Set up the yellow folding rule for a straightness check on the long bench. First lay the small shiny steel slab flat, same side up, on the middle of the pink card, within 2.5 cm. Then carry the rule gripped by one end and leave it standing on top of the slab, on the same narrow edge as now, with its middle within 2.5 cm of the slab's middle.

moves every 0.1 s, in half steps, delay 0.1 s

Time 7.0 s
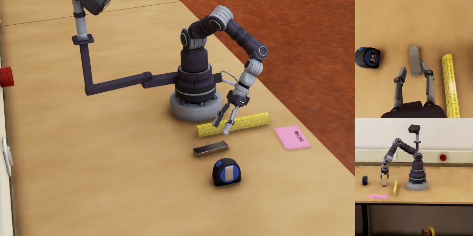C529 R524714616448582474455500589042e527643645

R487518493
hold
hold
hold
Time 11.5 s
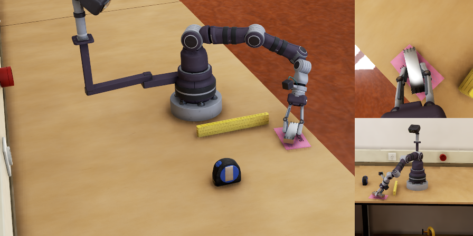C529 R578726628478582446407500537029e554667669

hold
hold
hold
hold
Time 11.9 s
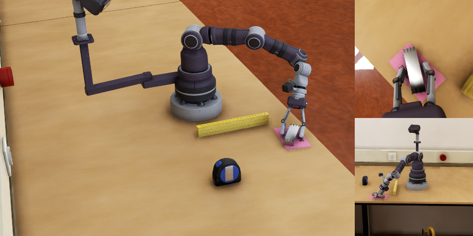C529 R578728628479582446407500537047e554669669

hold
hold
R499472501500506500500
R493446502500514500500
R472428504501526499500
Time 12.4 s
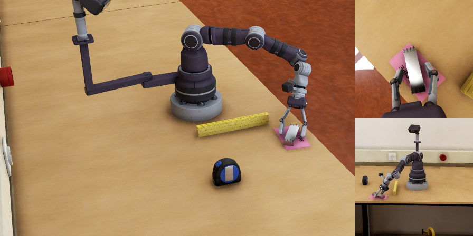C529 R578727628478582446407499537052e554668669

R446428507501534499500
R418444511501540499500e468406476
R399464515500542500500e457408470
R387484518501544501500
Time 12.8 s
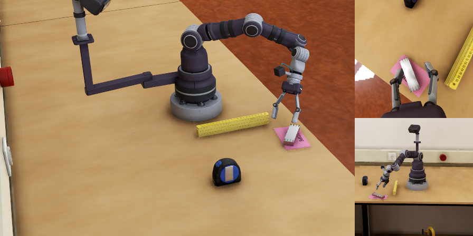C529 R570714629469582452416500554052e551655667

R385494518501544501500
R385500518500544500500
R383500519500544500500
R385500521501544499500
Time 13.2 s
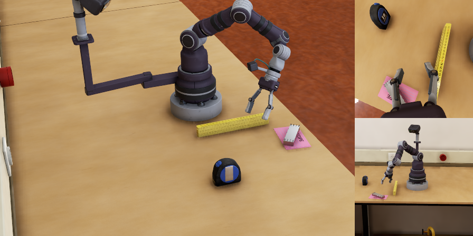C529 R550712632458583462434500575052e542643660

R386502519503544500500
R387504518503544500500
R393508518503542500500
R414516516501534499500
